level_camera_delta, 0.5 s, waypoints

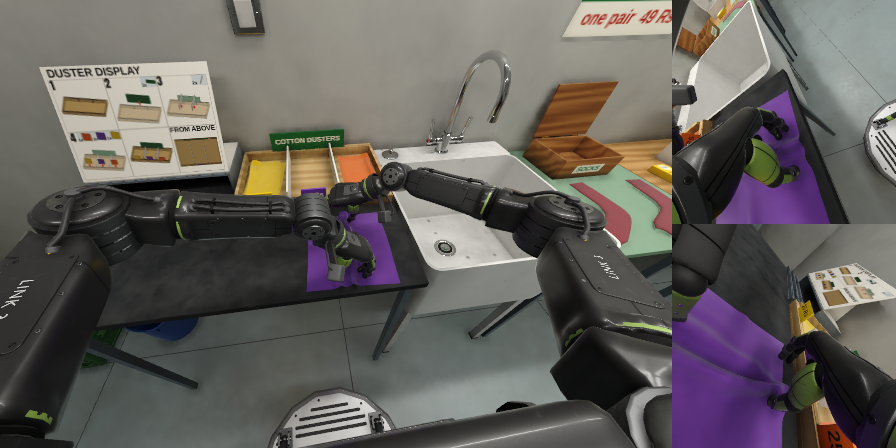R 1 491 487, -19 96 22, -97 -21 8, 57, tips 13 7 125, 24 79 125, 6 79 125, -10 40 66, -21 39 59. L 31 493 296, -15 99 -1, -95 -15 -29, 54, tips 15 -14 124, 25 -87 126, 6 -79 125, -10 -40 66, -22 -39 60. Base. Head -8 47. Camera 507, 0 73 68, 100 0 0

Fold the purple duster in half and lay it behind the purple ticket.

R494504498500500501486t505514499i500501500m500500500r500500500l500501499 L489504500499500502493t500501501i498514499m500500500r500500500l501500499 B500500500
